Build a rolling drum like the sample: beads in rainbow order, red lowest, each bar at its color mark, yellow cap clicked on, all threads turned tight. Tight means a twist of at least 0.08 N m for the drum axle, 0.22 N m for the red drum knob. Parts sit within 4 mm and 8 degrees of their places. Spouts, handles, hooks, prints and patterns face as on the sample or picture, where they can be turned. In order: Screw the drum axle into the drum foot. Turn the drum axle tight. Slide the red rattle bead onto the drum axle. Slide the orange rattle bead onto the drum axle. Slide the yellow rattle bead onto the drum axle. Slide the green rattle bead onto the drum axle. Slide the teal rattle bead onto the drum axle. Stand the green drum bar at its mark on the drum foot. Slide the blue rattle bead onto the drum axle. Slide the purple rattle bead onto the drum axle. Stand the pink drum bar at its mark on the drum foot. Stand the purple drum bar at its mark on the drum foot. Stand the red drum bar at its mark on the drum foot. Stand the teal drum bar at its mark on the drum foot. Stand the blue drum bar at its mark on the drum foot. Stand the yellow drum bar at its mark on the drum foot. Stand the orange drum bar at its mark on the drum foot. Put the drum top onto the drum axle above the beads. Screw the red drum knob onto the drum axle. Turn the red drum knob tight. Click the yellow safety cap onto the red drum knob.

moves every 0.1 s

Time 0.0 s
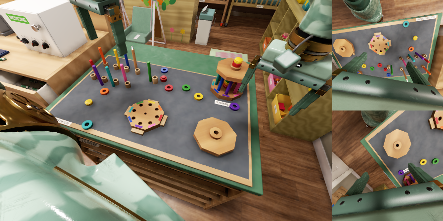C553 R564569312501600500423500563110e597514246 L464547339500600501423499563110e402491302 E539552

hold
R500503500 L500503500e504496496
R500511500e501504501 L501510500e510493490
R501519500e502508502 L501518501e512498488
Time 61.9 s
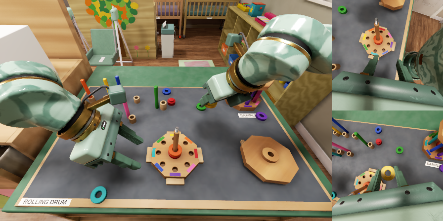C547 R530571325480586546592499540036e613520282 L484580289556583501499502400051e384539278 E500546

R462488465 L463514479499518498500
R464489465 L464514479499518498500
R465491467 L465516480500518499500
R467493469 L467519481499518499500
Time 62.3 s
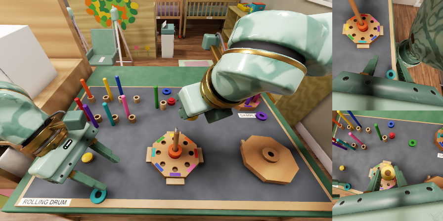C547 R514566310480586547592499540036e599512289 L468587280557581485473501404051e371543261 E500546

R474497475 L471522483499518499500
R483504484 L476525486499517499500
R492506492 L484524490499513500500
L492520495500509500500
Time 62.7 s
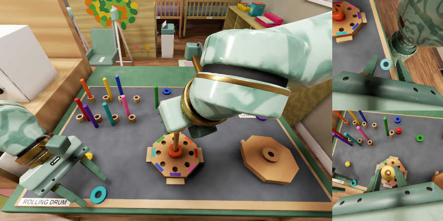C548 R508567304480586546592500540036e589510293 L459597274554579471452501412051e368545253 E500546

R500500499 L497513498500506500500
L500506499
hold
hold
hold
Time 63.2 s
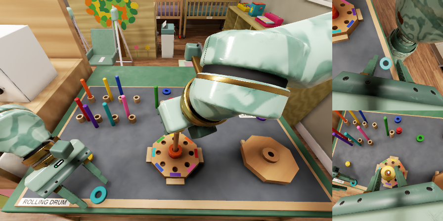C547 R508567304480586546591500540036e589510293 L459600274553579469449500414051e369546254 E500546

R500505500
R500510501501500500500
R500513500
R500514499
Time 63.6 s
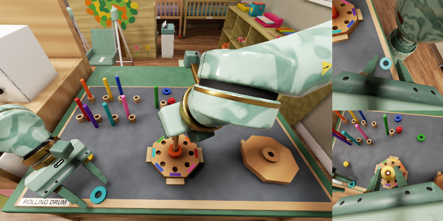C547 R507571304480586547591499541036e588512294 L459600274553579469449500414051e369546254 E500546

R500517500
R500522500
R500528499
R500532499
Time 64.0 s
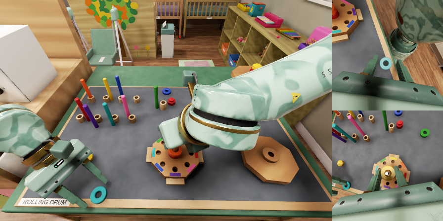C547 R507581304480586547591499540036e587517297 L459600274553579469449500414051e369546254 E500546

R500533499e494517507
R501531500
R501522500
R500513499
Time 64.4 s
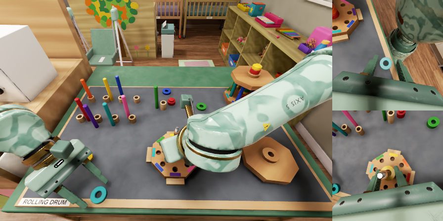C547 R508594304480586547591499541036e584525300 L459600274553579469449500414051e369546254 E500546

R500506499
hold
hold
hold
R500499499500500500515
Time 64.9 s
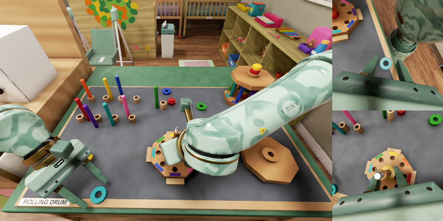C547 R508596304480586547591499541036e584526300 L459600274553579469449500414051e369546254 E500546

hold
hold
R500500500
R500495500
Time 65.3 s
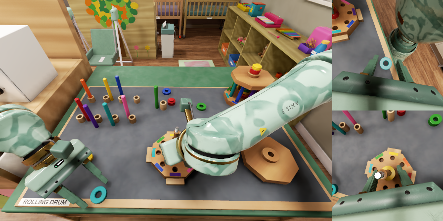C547 R507596304480586547591499541051e584526300 L459600274553579469449500414051e369546254 E500546

R500486500
R500474500
R500462500
R501454500
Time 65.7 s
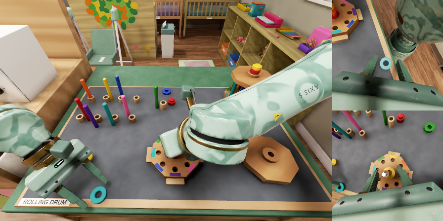C547 R507585304480586547591499541051e586520298 L459600274553579469449500414051e369546254 E500546

R502450503
R507459512500502500500
R515477526500503500500e521492488
R521497537500504500500e523504491
